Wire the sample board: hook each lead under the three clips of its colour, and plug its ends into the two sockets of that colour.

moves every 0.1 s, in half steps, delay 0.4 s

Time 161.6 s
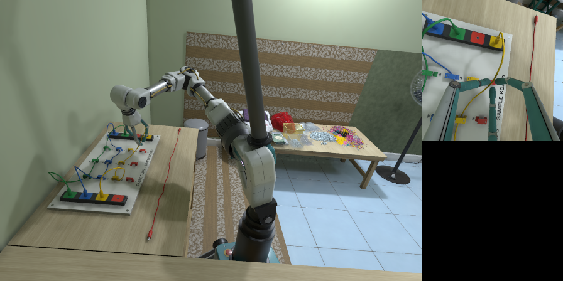C530 R428663522513593535594500465010t500489699i509505700m489506699e480594569

Rt500507499i493496499m505497500
Rt500503499i497498499m505496499
Rm507496499
Rm507495498
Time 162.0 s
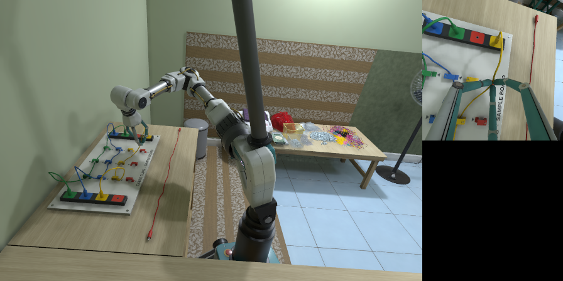C530 R428664523513593535594500465003t500492700i507504701m493504700e480594569

Rt500504498i496497498m504498498
Rt500509497i490494496m509495496
Rt500512495i486491493m513493493
Rt500512496i486491494
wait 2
R499504507496492500500
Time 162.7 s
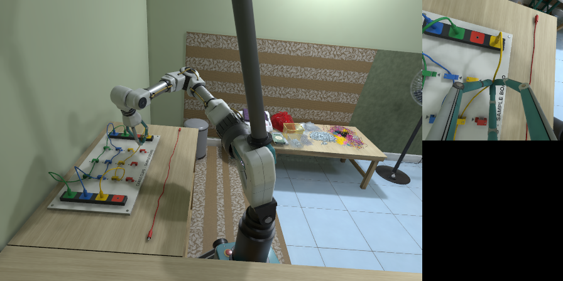C530 R428664523513593535594500465001t500493700i506504701m495503701e480594569

R498506513491484500500e507524512
R497508520485476501500
R500510525479468502500
R499510528476464501500
R500512530476462501500
R499512528476462501500
